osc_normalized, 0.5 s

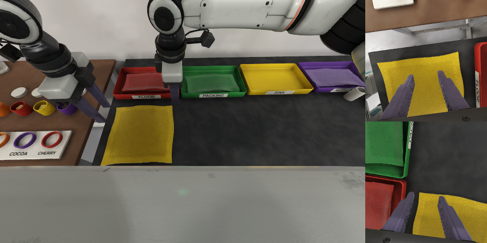R 455 26 115, 12 0 -99, -99 -3 -12, 50. L 374 262 120, 0 0 -100, 100 4 0, 50. Base. Head 0 60. Camera 137 0 465, 50 0 -87, 0 -100 0

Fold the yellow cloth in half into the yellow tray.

[-0.405, 0.238, -0.051, -0.003, 0.167, 0.021, 0.21, -0.023, -0.004, -0.068, 0.000, 0.000, 0.000, 0.23, 0.000, 0.000, 0.000, 0.000, 0.000]
